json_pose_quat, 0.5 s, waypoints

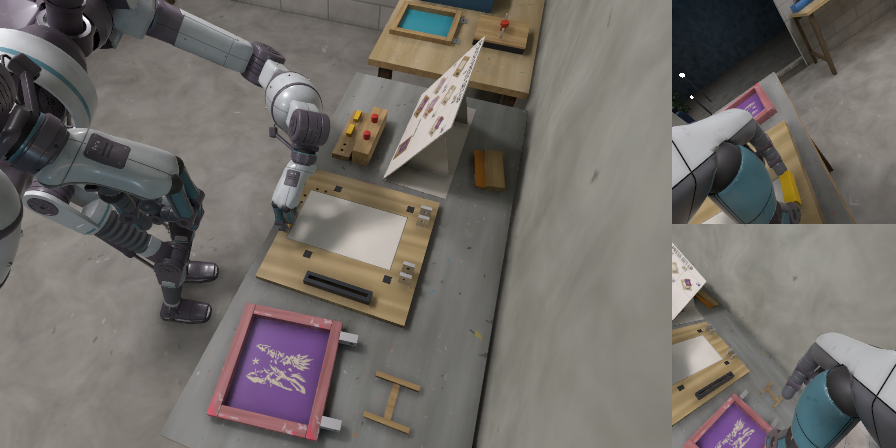R 442 -534 518, 0 0 -100, 100 0 0, 26, tips 22 26 153, 22 90 155, 9 54 93. L 547 -200 52, -1 -6 -100, 31 95 -6, 22, tips 22 -29 153, 23 -88 154, 9 -55 79. Base. Camera 672 -872 997, 0 57 -82, 100 0 0
{"right": {"position": [0.442, -0.534, 0.518], "rotation": [0.000, -0.707, -0.707, -0.001], "gripper": 0.026, "thumb": [0.022, 0.026, 0.153], "index": [0.022, 0.090, 0.155], "middle": [0.009, 0.054, 0.093]}, "left": {"position": [0.547, -0.200, 0.052], "rotation": [0.001, 0.157, 0.987, -0.032], "gripper": 0.022, "thumb": [0.022, -0.029, 0.153], "index": [0.023, -0.088, 0.154], "middle": [0.009, -0.055, 0.079]}, "base": [0.000, 0.000, 0.000]}

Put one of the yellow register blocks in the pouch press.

{"right": {"position": [0.442, -0.535, 0.518], "thumb": [0.022, 0.026, 0.154]}, "left": {"position": [0.547, -0.200, 0.039], "gripper": 0.006, "thumb": [0.023, -0.048, 0.148], "index": [0.025, -0.069, 0.150]}}
